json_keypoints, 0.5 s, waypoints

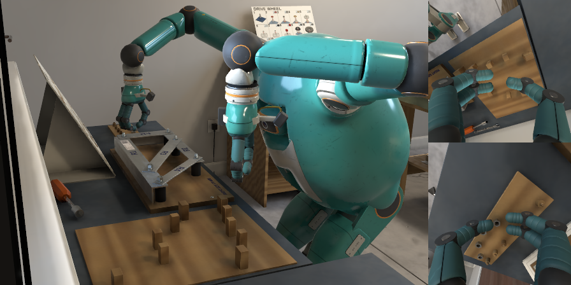R 440 -372 22, 0 1 -100, 82 58 1, 19, tips 0 -18 129, 12 17 130, -12 18 131. L 429 402 137, 0 -1 -100, 51 86 -1, 19, tips 0 19 129, 12 -18 131, -12 -17 130. Base. Camera 830 1262 504, -36 -88 -30, -93 37 1
{"right": {"points": [439.6, -373.2, 141.9, 424.1, -383.5, 21.7, 455.6, -361.1, 22.0], "thumb": [0.0, -18.3, 129.3], "index": [11.5, 17.1, 130.1], "middle": [-11.5, 17.6, 130.7]}, "left": {"points": [429.4, 403.6, 257.2, 439.5, 419.1, 137.0, 419.4, 385.3, 137.4], "thumb": [0.0, 18.9, 129.5], "index": [11.5, -17.8, 130.7], "middle": [-11.5, -17.2, 130.5]}, "base": [0.0, 0.0, 0.000]}

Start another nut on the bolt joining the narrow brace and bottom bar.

{"right": {"points": [438.2, -379.2, 139.3, 423.1, -391.1, 19.3, 453.7, -367.3, 19.4], "thumb": [0.0, -18.5, 129.4], "index": [11.5, 17.2, 130.1], "middle": [-11.5, 17.9, 130.5]}, "left": {"points": [429.6, 403.8, 257.0, 439.6, 419.3, 136.8, 419.6, 385.6, 137.1], "thumb": [0.0, 19.2, 129.3], "index": [11.5, -17.5, 130.8], "middle": [-11.5, -17.9, 130.6]}, "base": [0.0, 0.1, 0.000]}
